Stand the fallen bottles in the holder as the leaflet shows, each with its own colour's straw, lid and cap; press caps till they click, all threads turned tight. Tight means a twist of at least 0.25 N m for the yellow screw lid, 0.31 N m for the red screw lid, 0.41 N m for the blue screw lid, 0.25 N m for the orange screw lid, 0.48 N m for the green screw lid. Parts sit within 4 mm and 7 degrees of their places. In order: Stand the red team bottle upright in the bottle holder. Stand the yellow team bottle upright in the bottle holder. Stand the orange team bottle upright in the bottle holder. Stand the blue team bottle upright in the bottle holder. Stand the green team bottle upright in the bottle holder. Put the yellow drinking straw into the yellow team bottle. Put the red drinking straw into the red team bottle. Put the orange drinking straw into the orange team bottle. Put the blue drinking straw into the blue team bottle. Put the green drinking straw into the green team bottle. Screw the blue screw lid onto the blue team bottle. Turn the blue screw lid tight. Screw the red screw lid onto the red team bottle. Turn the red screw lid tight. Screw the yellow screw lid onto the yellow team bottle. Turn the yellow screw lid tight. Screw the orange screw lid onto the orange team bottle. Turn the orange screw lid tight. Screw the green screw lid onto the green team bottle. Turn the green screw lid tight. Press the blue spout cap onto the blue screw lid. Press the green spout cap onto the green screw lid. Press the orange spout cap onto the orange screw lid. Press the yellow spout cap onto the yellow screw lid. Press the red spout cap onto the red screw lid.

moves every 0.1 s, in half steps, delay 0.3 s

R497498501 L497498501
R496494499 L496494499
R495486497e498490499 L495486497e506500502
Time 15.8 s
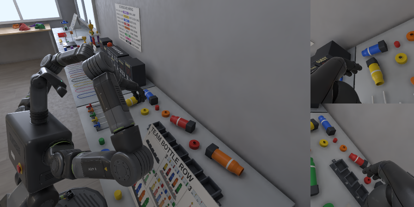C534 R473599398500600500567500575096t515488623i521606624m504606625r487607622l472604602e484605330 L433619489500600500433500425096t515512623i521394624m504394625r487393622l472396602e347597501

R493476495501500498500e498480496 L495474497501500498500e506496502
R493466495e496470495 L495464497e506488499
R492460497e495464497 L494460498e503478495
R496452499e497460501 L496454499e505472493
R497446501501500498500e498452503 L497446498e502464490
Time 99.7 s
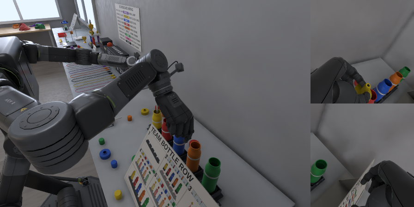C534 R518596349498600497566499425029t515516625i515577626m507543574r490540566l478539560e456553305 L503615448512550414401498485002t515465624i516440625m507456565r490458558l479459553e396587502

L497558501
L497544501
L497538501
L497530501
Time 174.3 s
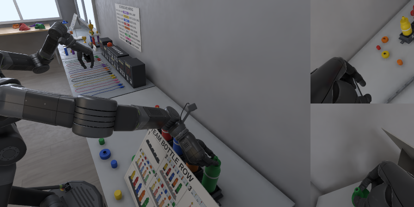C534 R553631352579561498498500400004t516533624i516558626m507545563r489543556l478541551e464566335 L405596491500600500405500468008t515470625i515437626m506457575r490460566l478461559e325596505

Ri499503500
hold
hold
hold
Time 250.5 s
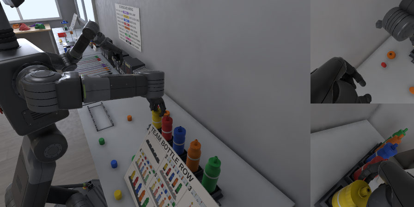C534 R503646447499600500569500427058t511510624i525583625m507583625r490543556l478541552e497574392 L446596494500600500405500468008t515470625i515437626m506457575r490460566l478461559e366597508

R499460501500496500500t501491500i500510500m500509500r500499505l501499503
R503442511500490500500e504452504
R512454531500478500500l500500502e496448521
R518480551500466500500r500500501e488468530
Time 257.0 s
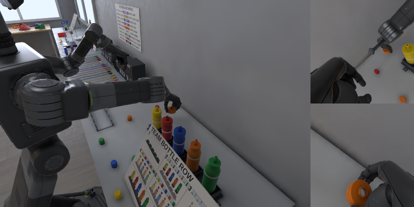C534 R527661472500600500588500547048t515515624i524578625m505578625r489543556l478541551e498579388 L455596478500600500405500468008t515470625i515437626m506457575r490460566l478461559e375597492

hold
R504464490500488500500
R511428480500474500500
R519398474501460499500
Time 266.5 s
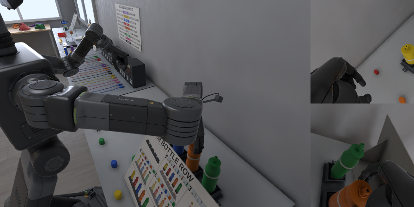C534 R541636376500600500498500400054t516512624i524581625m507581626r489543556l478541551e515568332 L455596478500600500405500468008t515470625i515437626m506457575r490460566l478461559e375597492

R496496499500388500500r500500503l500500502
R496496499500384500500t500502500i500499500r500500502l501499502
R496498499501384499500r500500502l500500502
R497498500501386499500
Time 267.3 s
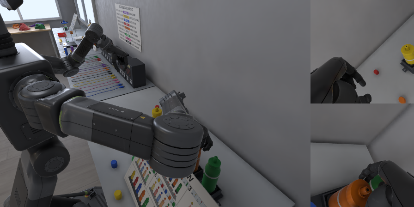C534 R541636376500600500597500476061t516509624i524585625m507585626r490541564l478539558e510564309 L455595478500600500405500468008t515470625i515437626m506457575r490460566l478461559e375597492

R499496499503404500500
R499496499501416501500
R500498500501426501500
R501496501501430501500
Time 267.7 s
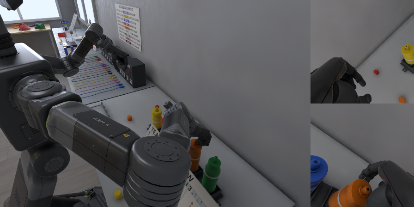C534 R541636376500600499587500549061t516509624i524585625m507585626r490541565l478539559e501563293 L455595478500600500405500468008t515470625i515437626m506457575r490460566l478461559e375597492

R500498500501434499500
R500498500501434499500
R499498499500434500500
R499496501500428500500e520498525
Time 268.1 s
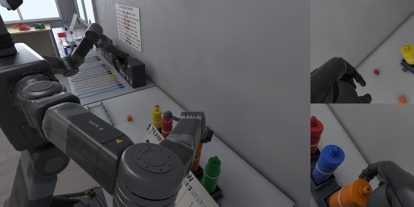C534 R541636376499600499553501585061t516509624i524585625m507585626r490540566l478539559e497563288 L455595478500600500405500468008t515470625i515437626m506457575r490460566l478461559e375597492

R496496501500424500500
R497496503501418499500e533496546
R497498503500406500500
R499496501500394500500
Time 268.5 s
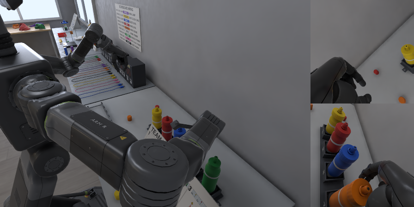C534 R541637375500600499509501600061t516509624i524585625m507585626r490540566l478539559e499563291 L455595478500600500405500468008t515470625i515437626m506457575r490460566l478461559e375597492

R496498501500384500500e547508595
R497498500500384500500
R499496501500382500500
R497496500497384500500e529504608
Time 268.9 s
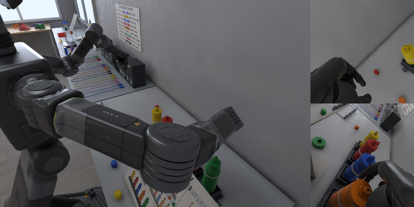C534 R542636376500600500447500585061t516509624i524585625m507585626r490540566l478539559e506563302 L455596478500600500405500468008t515470625i515437626m506457575r490460566l478461559e375596492

R496498499497382500500
R496498499497384497500
R496502499497386497500e508498569
R497498497497386497500
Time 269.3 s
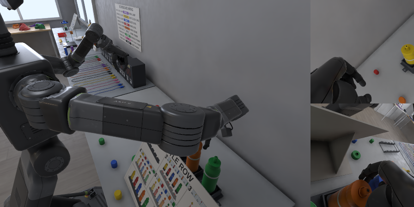C534 R542636376500600501402500522061t516509624i524585625m507585626r490540566l478539559e514565322 L455595478500600500405500468008t515470625i515437626m506457575r490460566l478461559e375597492

R499498499496384499500e502484544
R499496499497396500500
R497498500499436499500
R499498499499474499500
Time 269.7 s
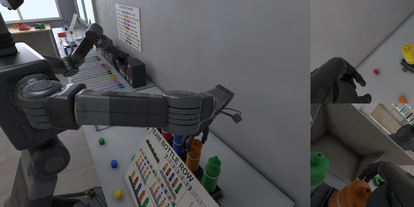C534 R541636376500600501415501448061t516509624i524585625m507585626r490540566l478539559e516564335 L455596478500600500405500468008t515470625i515437626m506457575r490460566l478461559e375597492

hold
hold
R497498500500502500500t499501500i500499500m500499500
R497498500500504500500t499505500i500495500m500495500
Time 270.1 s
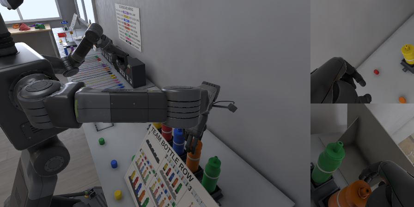C534 R541636376500600500441500419061t516509624i524585625m507585626r490540566l478539559e516562338 L455596478500600500405500468008t515470625i515437626m506457575r490460566l478461559e375597492

R497498500500508500500m500495500
R497498500501512499500t500504500i500495500m500495500
R497498500500522500500t500499500i500495500m500494500
R496498499500538500500i500495500m499499500
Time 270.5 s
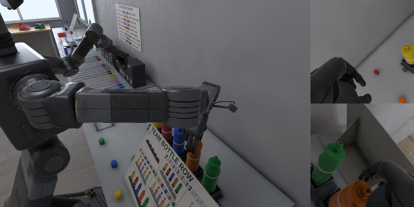C534 R542636376500600500440500420056t515512624i524582626m507582626r490540566l478539559e516562338 L455596478500600500405500468008t515470625i515437626m506457575r490460566l478461559e375597492

R497498500500566500500t501507500i499497500m499497499e500508494
R497498500501594499500t502524496i499493498m499491497r500500498l501501498
R499498499500608500500t504537491i498486497m500484495r500500497
R497498497500612500500t504539489i498482496m500481494l501501497e496504446
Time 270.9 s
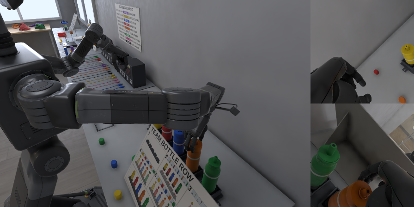C534 R541636376500600500425500433052t514511624i524577626m506579626r490540566l478539559e516563338 L455596478500600500405500468008t515470625i515437626m506457575r490460566l478461559e375597492

R499498499501612499500t504539488i498480496m500478493r500500497
R497496500501612499500r500500497l501500498
R497498500503614500500l500500498
R497498500503614500500r500501497l500500498e470496396
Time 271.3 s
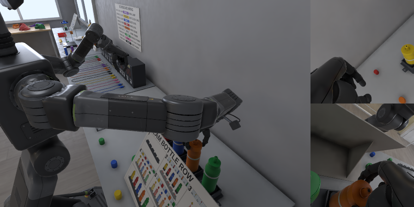C534 R542637376500600499400500500048t514515624i524577625m506579625r490540563l479540556e515565331 L455596478500600500405500468008t515470625i515437626m506457575r490460566l478461559e375597492

R496498499501614499500
R496498499501612499500r500501497l500501498
R496496499501608499500e458488412
R499498499501604499500
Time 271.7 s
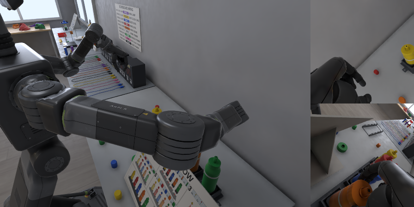C534 R542637376500600500428500569048t514515624i525577625m507579625r490541559l479540554e511564313 L455596478500600500405500468008t515470625i515437626m506457575r490460566l478461559e375597492

R497498500501592499500i497480496r500501498l500501498
R497498500501578499500
R496498499501570499500
R497498500500566500500
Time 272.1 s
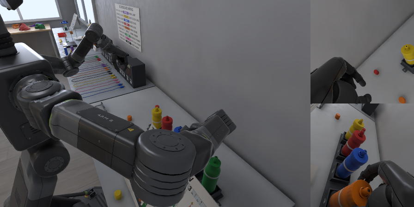C534 R542637376500600500492500600048t514515624i525577625m507579625r490541557l478541552e503562296 L455595478500600500405500468008t515470625i515437626m506457575r490460566l478461559e375597492

R496498501500564500500
R496498501500564500500
R497498500499566499500
R497498500499570499500
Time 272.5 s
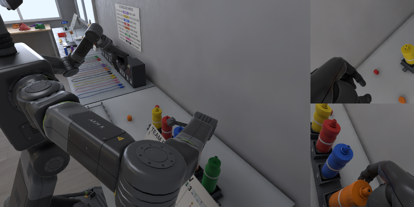C534 R542637376500600500538500592048t514515624i524577625m507579625r490542556l478542551e498562289 L455595478500600500405500468008t515470625i515437626m506457575r490460566l478461559e375597492

R499498501500578500500
R499498501500584500500
R499498501500596500500
R499498501500606500500
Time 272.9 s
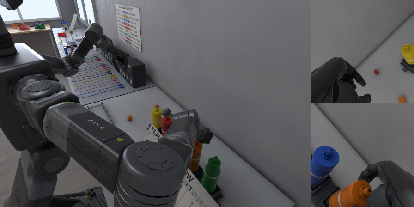C534 R541637376500600500575500566048t514515624i524577625m507579625r490542556l478542551e498562289 L455595478500600500405500468008t515470625i515437626m506457575r490460566l478461559e375597492

R499498501500612500500e550504587
R499498501500614500500
R499498501497614500500
R496498501499610501500e536504601
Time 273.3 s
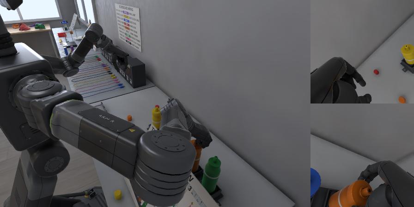C534 R541637376500600501600500506048t514515624i524577625m507579625r490542556l478542551e504563297 L455595478500600500405500468008t515470625i515437626m506457575r490460566l478461559e375597492

R496498501499584501500
R497496500497558500500
R496496499499538501500
R496496499500534500500
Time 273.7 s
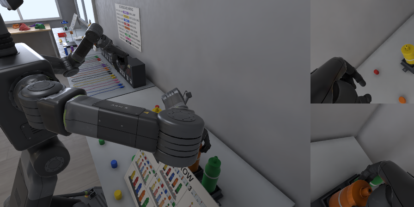C534 R542637376500600501578500437048t514515624i524577625m507579625r490542556l478542551e512565315 L455596478500600500405500468008t515470625i515437626m506457575r490460566l478461559e375597492

R499496499500534500500
R497496500500536500500
R497496500500536500500
R497496500500536500500
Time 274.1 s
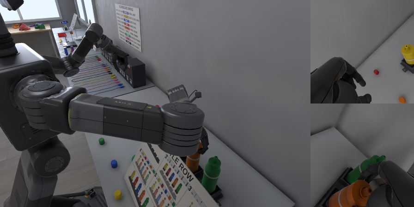C534 R541637376500600501557500418048t514515624i524577625m507579625r490542556l478542551e514565322 L455595478500600500405500468008t515470625i515437626m506457575r490460566l478461559e375597492

R497496500500534500500t509539488r500501500
R496496499500534500500
R496496499500526500500t513539488
R497496500500500500500
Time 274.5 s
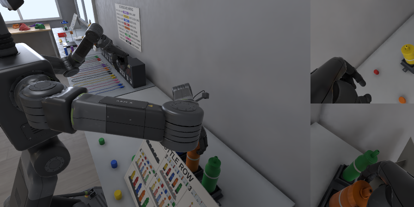C534 R542637376500600501536500407047t509515624i525576625m507579625r490542556l478542551e514567326 L455596478500600500405500468008t515470625i515437626m506457575r490460566l478461559e375597492

Rt515539488
hold
Rt514540488
hold
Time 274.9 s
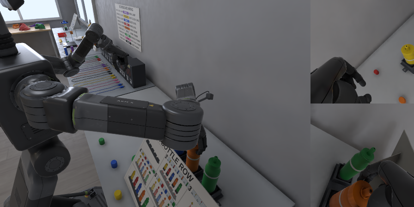C534 R542637376500600500529500404047t510515624i526575625m508579625r490543556l478542551e515568328 L455596478500600500405500468008t515470625i515437626m506457575r490460566l478461559e375597492

Rt514539489m498479494
Rt507519497i498491499m499490498
R496496499500502500500t499500500i500500501m501500500
Rt500499500i500501500m500501500
Rt501499500i500501500m500501500
Rt501499500i500502500m500502500
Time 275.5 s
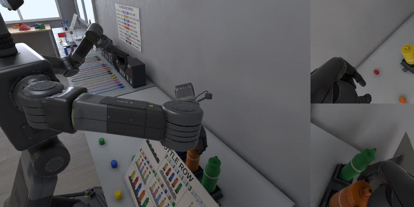C534 R542637376500600500530500405048t510515624i526576626m507579626r490543556l478542551e515568328 L455596478500600500405500468008t515470625i515437626m506457575r490460566l478461559e375597492

R499498501500500500500t501498500i500503500m500503500
Rt503493499i499508499m500507499r500499502l500499501
R497498500t504496500i498506500m499504500r500498506l501498505
Rt503499500i498503500m499501500r500499505l500499504
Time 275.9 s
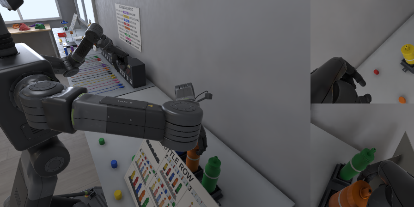C534 R541637376500600500529500404054t510512624i526578626m508582626r490543556l478542551e515568328 L455596478500600500405500468008t515470625i515437626m506457575r490460566l478461559e375597492

Rm499497500r500499503l501499506
R497490500t501497501i499504500m500502500r500498503
R497462500500496500500r500498503l501499504
R497434503500490500500t501498500r500499503
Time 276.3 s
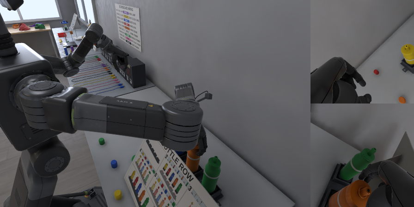C534 R541637376500600500530500405063t514508624i524585626m507586625r490541561l478540555e515568328 L455596478500600500405500468008t515470625i515437626m506457575r490460566l478461559e375597492

R496428507501476499500
R493434510499462499500r500501501
R493438516499448499500r500501501
R492436523500440500500e495468479 Le500500500
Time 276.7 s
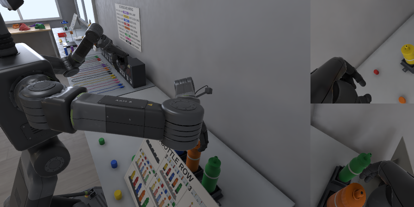C534 R541629376500600501534501406068t515505625i523589626m507588625r490539564l479539559e515566327 L455596478500600500405500468008t515470625i515437626m506457575r490460566l478461559e375597492

R491436527500430500500e494468472
R489436528500426500500e491468469
R489436531500426500500
R488438533500428500500
